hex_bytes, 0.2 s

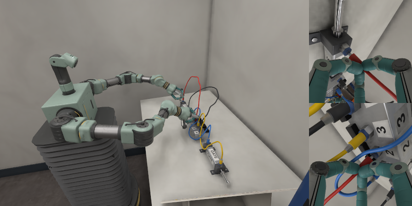R 215 624 865, 79 55 28, -52 34 78, 2, tips 0 -10 133, 4 3 128, -8 8 134. L 175 623 1156, 78 58 -25, 52 -36 78, 2, tips 0 11 134, 4 -3 129, -9 -7 135. Base. Camera 718, -5 49 87, 100 9 0

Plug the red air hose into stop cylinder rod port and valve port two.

80D802800800800800FFF80080D7F37F97FA7F380D7FA7F38107F9808800800800FFF8007ED7EF7EB8087EE81480D7EF800800800
